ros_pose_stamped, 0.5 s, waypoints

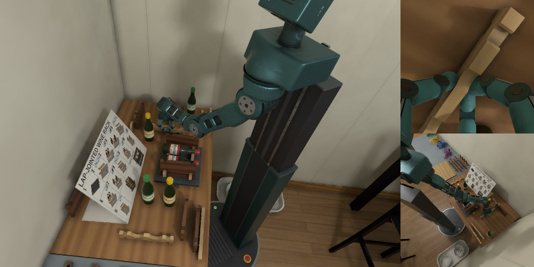R 158 -513 29, 0 0 -100, 55 84 0, 6, tips 0 -21 153, 6 4 148, -5 3 149. Base. Camera 568 420 1026, -40 -58 -71, -87 49 10
pose: {position: {x: 0.1579, y: -0.5127, z: 0.0289}, orientation: {x: 0.287, y: 0.958, z: 0.001, w: 0.001}}
gripper: {position: 0.0063}
thumb: {thumb_x: 0.0000, thumb_y: -0.0210, thumb_z: 0.1526}
index: {index_x: 0.0062, index_y: 0.0036, index_z: 0.1481}
middle: {middle_x: -0.0054, middle_y: 0.0031, middle_z: 0.1491}
base: {forward: 0.0000, left: 0.0000, turn_left: 0.000}

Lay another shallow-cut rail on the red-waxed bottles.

pose: {position: {x: 0.1551, y: -0.5095, z: 0.0792}, orientation: {x: 0.336, y: 0.941, z: 0.002, w: 0.029}}
gripper: {position: 0.0274}
thumb: {thumb_x: 0.0000, thumb_y: 0.0141, thumb_z: 0.1298}
index: {index_x: -0.0218, index_y: -0.0144, index_z: 0.1201}
middle: {middle_x: 0.0196, middle_y: -0.0149, middle_z: 0.1251}
base: {forward: 0.0002, left: 0.0000, turn_left: 0.000}
